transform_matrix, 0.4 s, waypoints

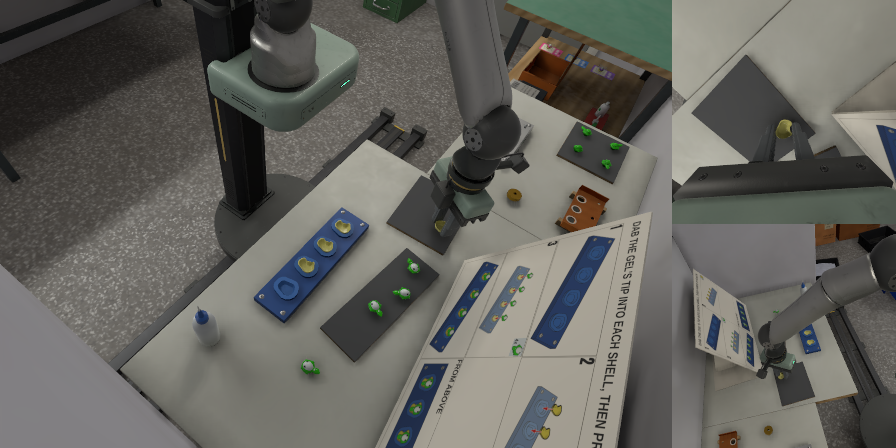R 543 -145 29, 0 1 -100, 84 -54 0, 22. Base. Camera 601 -662 636, -28 52 -81, 80 59 10
matrix: 0.542 0.840 -0.001 0.543 0.840 -0.542 0.005 -0.145 0.004 -0.003 -1.000 0.029; gripper: 0.022
base: 0.000 0.000 0.000

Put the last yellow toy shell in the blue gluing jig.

matrix: 0.700 0.714 0.000 0.534 0.714 -0.700 0.000 -0.161 0.000 0.000 -1.000 0.061; gripper: 0.019
